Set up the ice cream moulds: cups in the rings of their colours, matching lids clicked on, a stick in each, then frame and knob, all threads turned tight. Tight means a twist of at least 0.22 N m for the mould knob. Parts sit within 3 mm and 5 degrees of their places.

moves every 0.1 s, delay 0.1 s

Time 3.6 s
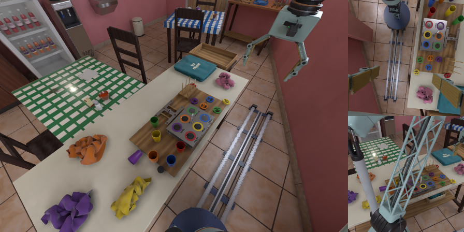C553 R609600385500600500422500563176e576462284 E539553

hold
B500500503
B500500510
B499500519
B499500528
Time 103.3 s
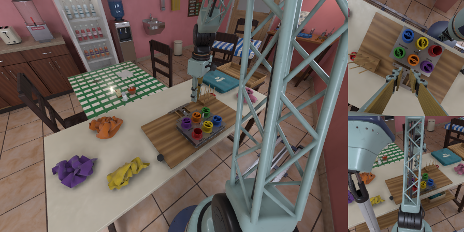C545 R535627415501600500443501418026e539460330 E478544

B513440556
B511437558
B508434559
B504433560
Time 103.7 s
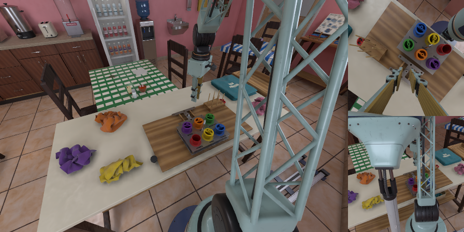C544 R535627415501600500443501418026e538460330 E478544

B502431561
B499430562
B495430562
R500499499500500501500 B492430562
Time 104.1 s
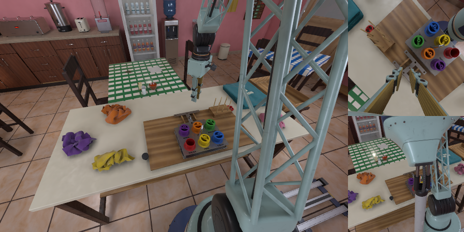C544 R535627415501600500443501418026e540460332 E478544

B489431562
B486433561
B483435560
B480437558
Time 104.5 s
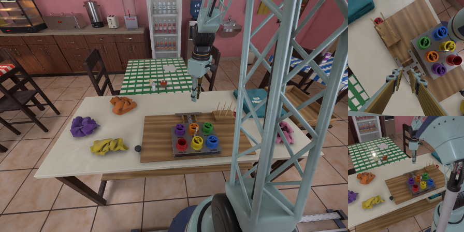C545 R535627415501600500443500418026e540460332 E478544

B478440557
B476444556
B475448554
B475452552
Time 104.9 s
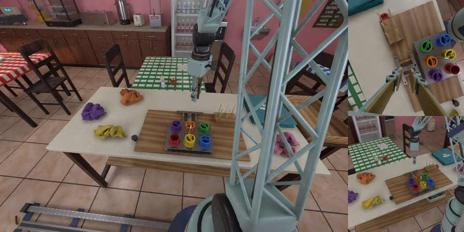C544 R535627415501600500443500417026e540460332 E478544

B474456550
B474460547
B475463544
B476467541
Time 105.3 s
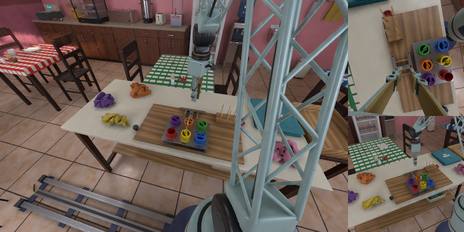C544 R535627415501600500443500417026e540460332 E478544

B477471538
B479475535
B480478532
B482482528
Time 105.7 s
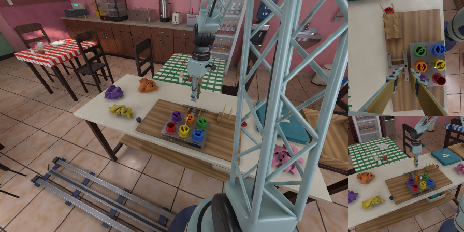C544 R535627415501600500443500417026e540460332 E478544

B485485524
B488487520
B489490517
B491493513
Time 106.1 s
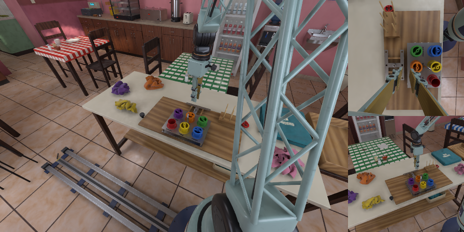C545 R535627415500600500443500417026e540460331 E478544

B495495508
B497497504
hold
hold
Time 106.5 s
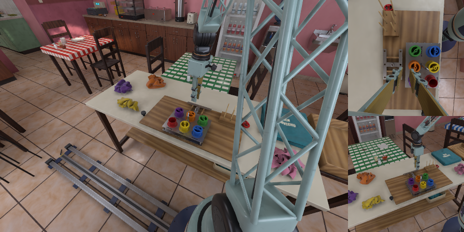C544 R535627415500600500443500418026e540460332 E478544

hold
hold
R507501499500500501503
R516502497501500502500
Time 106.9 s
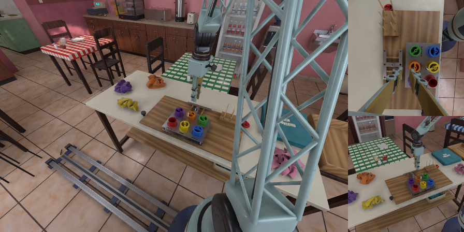C544 R536627415500600500444500417026e541460331 E478544

R530502494502501503500
R541502492502501504500
R549504492502501505500
R551505491502501505500
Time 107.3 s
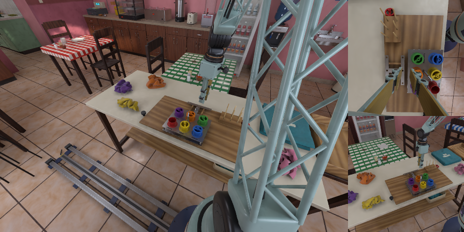C544 R552629412493600503443498418029e551459329 E478544

R551504490503501504500
R551504490502501504500
R551504490502501504500
R552505491502501503500
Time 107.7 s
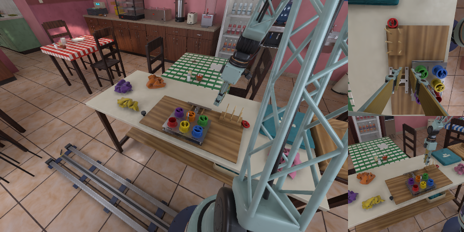C545 R575631408484598507442497419029e566459327 E478544

R551504490502501503500
R551505491502501503500
R551505491502501503500
R551504490502501503500
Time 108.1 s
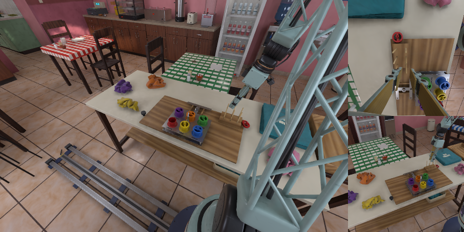C544 R598632404477597512441495419029e581462326 E478544

R552505491502501504500
R550506491502501504500
R548512492502501504500
R542519492502501503500
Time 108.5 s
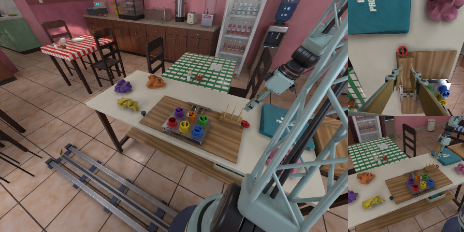C544 R620635400469594516441494420029e599467326 E478544

R529533495501501501500
R514545497
R505546500
R501538500
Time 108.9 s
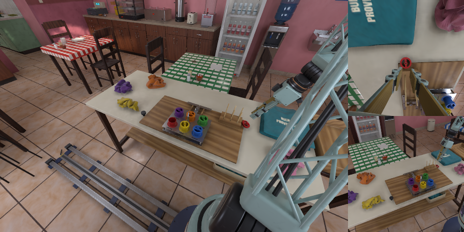C545 R629650398466593516441492420029e610475331 E478544

R500526499
R500516500
R499507500
hold
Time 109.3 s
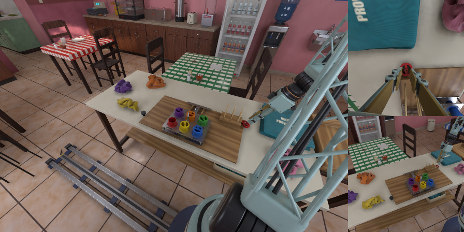C544 R629661398467593517440493420029e616482337 E478544

hold
hold
R500500500
hold
R500501500
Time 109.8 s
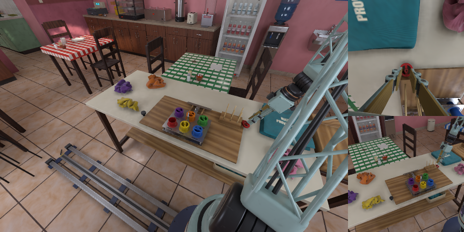C544 R629661398468593517440494420029e615482337 E478544

R498508501501500500500
R495515502
R495517502
R495513502
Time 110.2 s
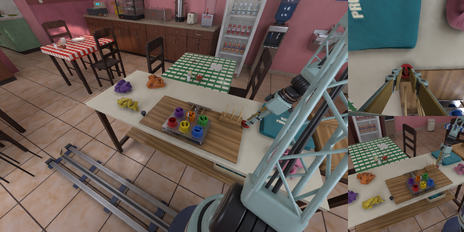C545 R628665398468593517440494420029e616483339 E478544

R497507501
hold
hold
R500501500501500500490
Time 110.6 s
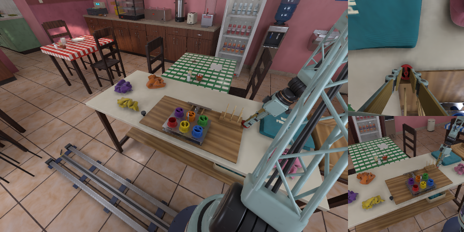C544 R627668399468593517440494420029e617485341 E478544

R500501500501500500490
R500501500500500500490
R500502501500500500490
R500501501500500500481
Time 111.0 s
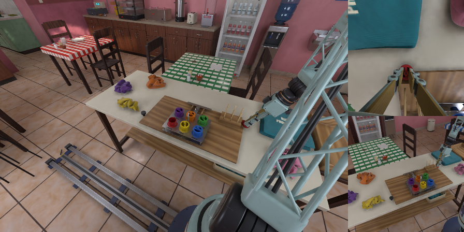C544 R627668399468593518440495420019e617485341 E478544

hold
hold
hold
R500499500
R501494500
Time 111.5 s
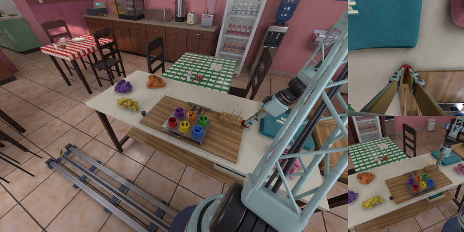C545 R627668399468593518440495420013e617485341 E478544

R502485499
R501470499
R500458500
R498450500
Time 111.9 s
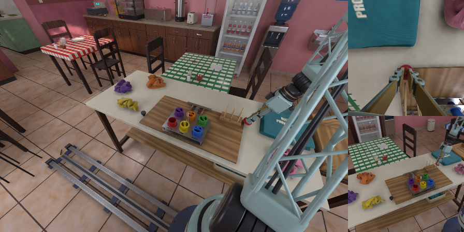C544 R627656399469593519440496420013e612478334 E478544

R497449500499500501500
R495448499
R491451500
R479461499499501501500
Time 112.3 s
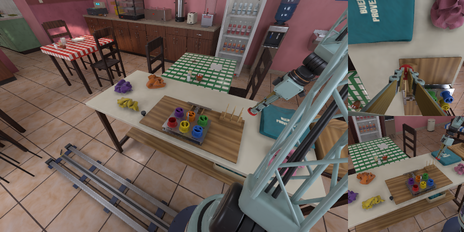C544 R625633399469593518439496421013e600466323 E478544

R467474498499503500500
R456487497499504499500
R450496496498504499500
R447501496498503499500
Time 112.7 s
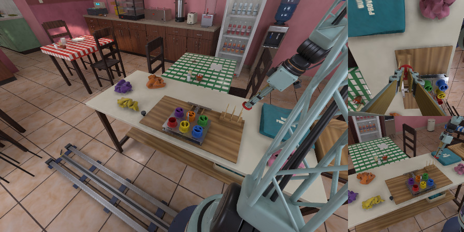C544 R610626398472594519435496424013e589460317 E478544

R447502496499503500500
R448501496499504500500
R448501496499504500500
R448501496499504500500
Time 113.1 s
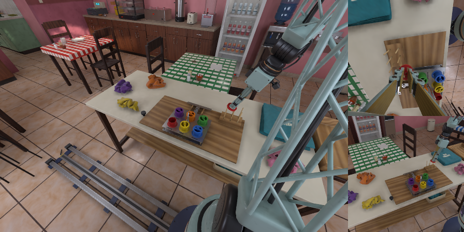C544 R584627396477596518430497429013e571454313 E478544

R448501496499503500500
R447500497499503500500
R447501497499504500500
R448502496499504501500
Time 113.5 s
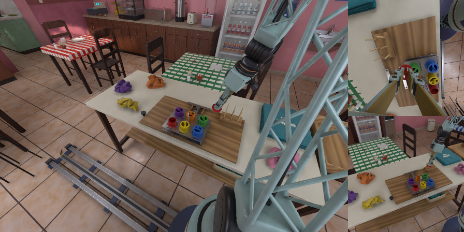C544 R560627394482597518425498434013e558451310 E478544

R448501496499504501500
R448501496499503501500
R447501497499503501500
R448501496499504501500
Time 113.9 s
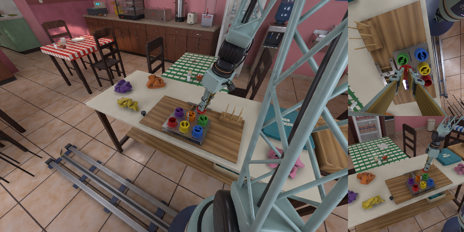C544 R540628393485597518422499438013e550450309 E478544

R448500496499504501500
R447500496499503500500
R448502497498503500500
R450509497498504501500
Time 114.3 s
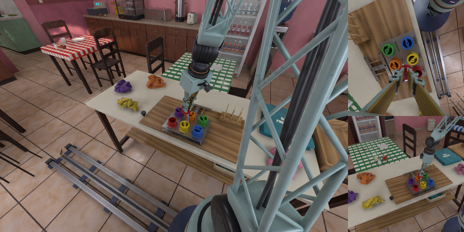C544 R514629391490598517417502444013e535450308 E478544

R456516497499503501500
R471526498499501502500
R487531499
R497526501
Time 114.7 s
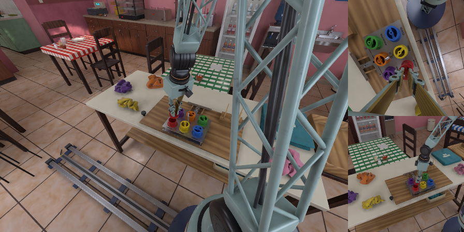C544 R501637390492598516416502446013e527453315 E478544

R500515500
R501507500
hold
hold
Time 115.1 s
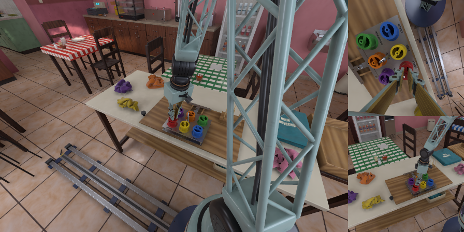C544 R501643390489598516416500446013e526457322 E478544

hold
R499505500
R498509500
R498510500
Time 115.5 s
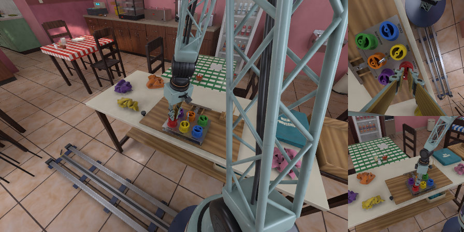C544 R501645390490598516416500446013e525457323 E478544

R499506500
R498503503500501499500
R496501506498501499500
R496502506494500496500
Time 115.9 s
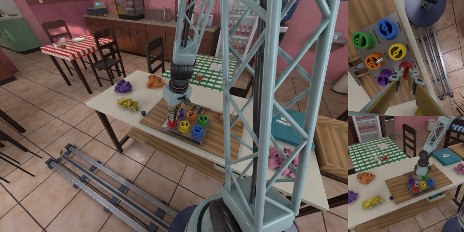C544 R499647391491598515415500447013e523459327 E478544

R498502504491500494500
R499503503491500494500
R500503502492500495500
R499505501495500497500
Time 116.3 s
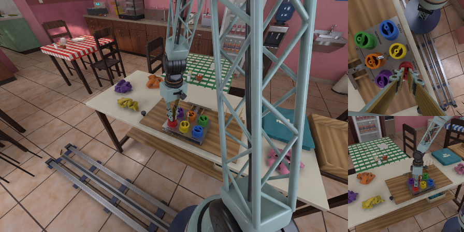C545 R499648392499600501415500447013e519463333 E478544

R500505500
R501509499
R500513499
R500514500
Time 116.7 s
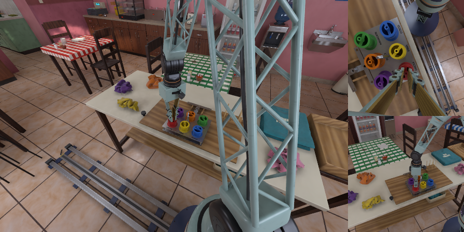C544 R499650393500600500415500447013e518464335 E478544

hold
hold
R500506500
R500500500500500500512
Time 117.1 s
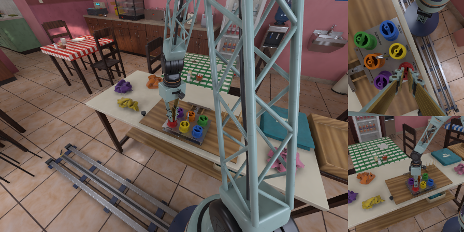C544 R499649393500600500415500447013e518464335 E478544

R500499499
hold
hold
hold
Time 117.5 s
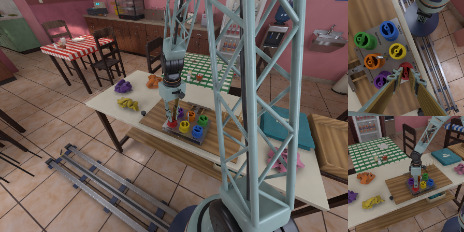C544 R499649392500600500415500447025e519464334 E478544

hold
R500499500
R501493500
R502484501
R511471502
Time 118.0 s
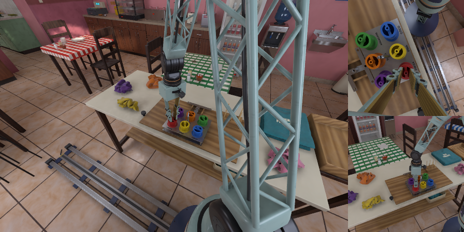C544 R499646393500600500415500447025e520462332 E478544

R522463504500500500496
R536467506
R546477508
R553486509
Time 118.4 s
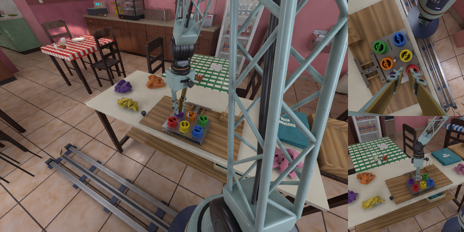C545 R514632395499600501415499447021e531456322 E478544

R554492509
R555496509
R556499509
R556501510
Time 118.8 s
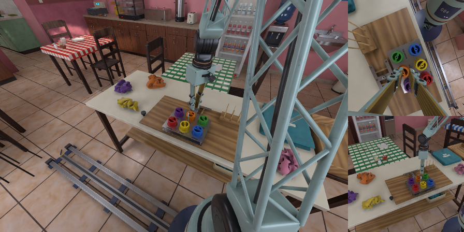C544 R537629399497600500415498447021e542455322 E478544

R556502510
R555502509
R555503509
R556504509
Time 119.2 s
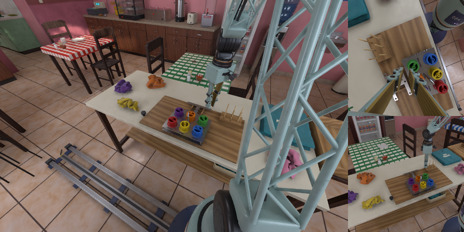C544 R562630403497600500415498447021e554457325 E478544

R554505509
R549506508
R542507507
R528508504
